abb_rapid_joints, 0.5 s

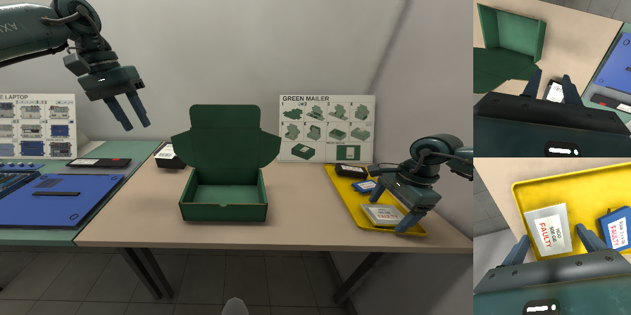R joints 116 77 -119 100 -85 85 -66, 416 -435 28, 0 1 -100, 100 -5 0, 92. L joints 127 41 -108 71 -55 100 -150, 508 253 262, 0 -21 -98, 2 98 -21, 40. Torso joints 257. Base. Camera 119 -1 406, 84 -1 -54, -1 -100 0
T_ROB_R: MoveAbsJ [115.6,77.3,-118.9,100.4,-85.0,85.3,-65.6], vmax, fine, tool0;
T_ROB_R: g_MoveTo 92.3;
T_ROB_L: MoveAbsJ [127.2,41.3,-107.8,71.0,-55.3,100.1,-150.1], vmax, fine, tool0;
T_ROB_L: g_MoveTo 40.3;
Set_torso [256.6];
Set_base [0.0,0.0,0.0];

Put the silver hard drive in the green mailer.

T_ROB_R: MoveAbsJ [115.2,77.6,-119.0,100.7,-85.4,84.3,-65.5], vmax, fine, tool0;
T_ROB_R: g_MoveTo 54.0;
T_ROB_L: MoveAbsJ [127.1,41.2,-107.8,70.9,-55.3,100.1,-150.1], vmax, fine, tool0;
